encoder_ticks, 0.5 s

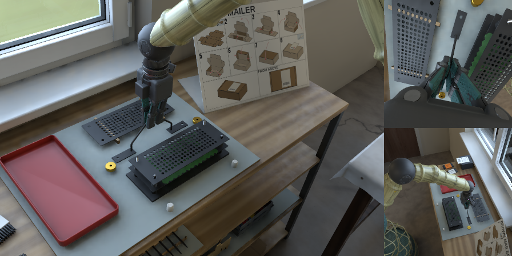R joints 140 4 0 97 -4 -43 103, 783 -252 90, 0 1 -100, -98 22 0, 4. Torso joints 526. Base. Camera 283 406 798, 37 -65 -66, -82 -57 9
3644,2091,2048,3157,2007,1561,3221,4,526,0,0,2048

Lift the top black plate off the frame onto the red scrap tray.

3643,2090,2049,3157,2007,1561,3221,38,526,0,0,2048
